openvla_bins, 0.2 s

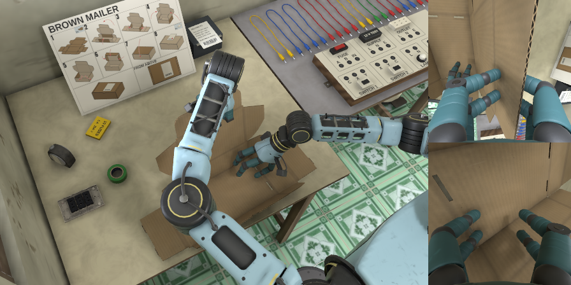R 100 78 1193, -57 54 62, -78 -11 -62, 55, tips 18 -36 131, 19 36 131, -19 35 131, -19 -36 131. L -3 -73 1048, -13 38 92, -52 -81 26, 0, tips 18 10 125, 19 -5 124, -19 -5 124, -19 9 126. Base. Camera 1098, 3 -51 -86

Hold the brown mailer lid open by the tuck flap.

128 128 128 128 128 128 151 128 128 128 128 128 128 128 128 128 128 128 128 133 133 123 130 127 128 67 128 143 135 128 101 140 128 102 139 128 153 139 128 128 128
